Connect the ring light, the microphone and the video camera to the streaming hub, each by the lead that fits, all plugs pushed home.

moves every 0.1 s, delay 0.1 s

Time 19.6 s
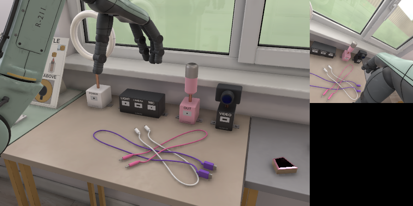C527 R484547397500600500579500562115t519487648i527625649m505626650r484626645e424560346

hold
B500500497
B500500488
B500500477
R501500499 B500500466
B500500456
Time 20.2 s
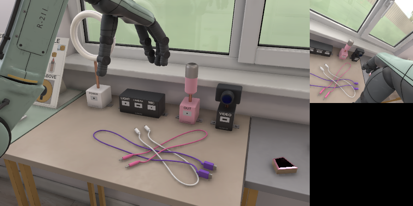C527 R489547390500600500583500556115t519487648i527625649m505626650r484626645e426560342

B500500449
R500500499 B500500443
R500500499 B500500440
B500500440
B500500441
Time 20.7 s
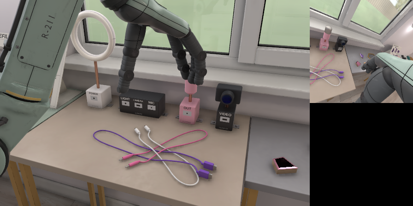C527 R505547362500600500593500537115t519487648i527625649m505626650r484626645e433560329

B500500444
B500500450
B500500458
B500500467
B500500478
